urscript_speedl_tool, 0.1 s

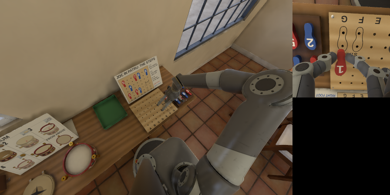R 208 799 387, -1 100 -1, -81 -2 -59, 18, tips 0 -22 176, 30 109 168, 0 19 178, -30 109 169. Base. Head 56 62. Camera 1686, 0 89 46, 100 0 0

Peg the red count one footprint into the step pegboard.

speedl(in_tool([0.061, 0.237, 0.005, 0.00, 0.00, 0.00]), a=5)
rq_move(251)
set_thumb([0.000, 0.000, 0.000])
set_index([0.000, -0.019, 0.016])
set_middle([0.000, -0.013, -0.007])
set_ring([0.000, -0.012, 0.002])
set_base([0.000, 0.000, 0.00])
set_head([0.00, 0.00])
